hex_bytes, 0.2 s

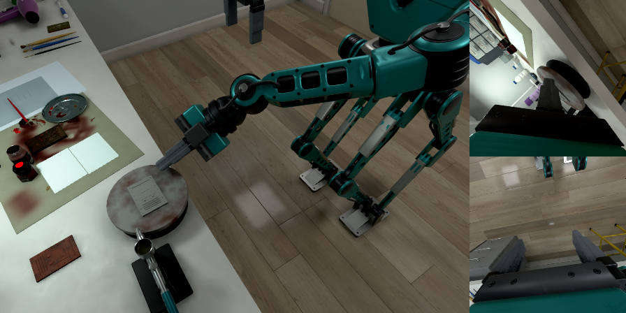R 5 357 698, 0 100 0, 53 0 -85, 94. L -153 454 374, -80 51 -31, 59 58 -57, 0. Camera 1265, -3 76 65, 100 4 0

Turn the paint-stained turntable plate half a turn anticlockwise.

80080080080080080000075F8DB768800800800FFF
